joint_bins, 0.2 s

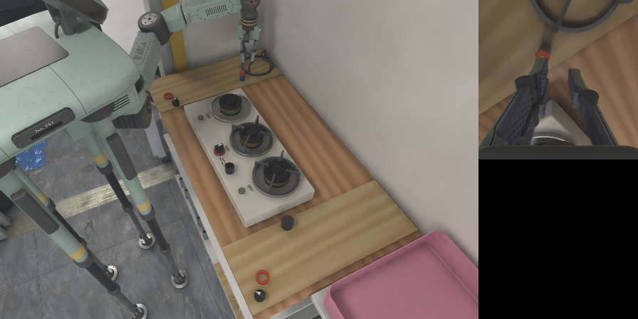R joints -46 100 80 81 81 101 107, 798 42 933, -1 -1 -100, 58 -81 0, 23. Torso joints 621. Base. Camera -59 -781 1763, 43 44 -79, 71 -70 -1

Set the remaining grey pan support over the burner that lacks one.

141 123 134 93 138 124 202 49 128 128 128 128
